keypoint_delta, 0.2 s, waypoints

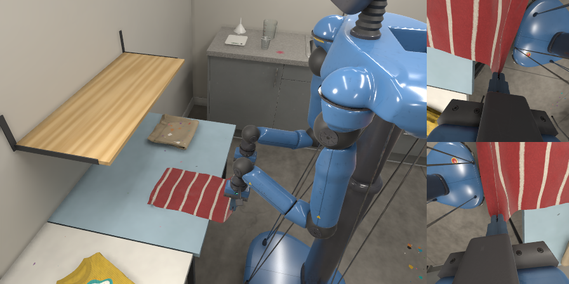R 154 976 1004, -9 100 2, -97 -9 21, 2. L 105 978 803, -9 100 1, 97 9 -21, 3. Base. Camera 1851, 2 62 78, 100 -2 0

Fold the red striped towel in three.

R433482516514500497505502499 L430481516513500498504502500 B501500500
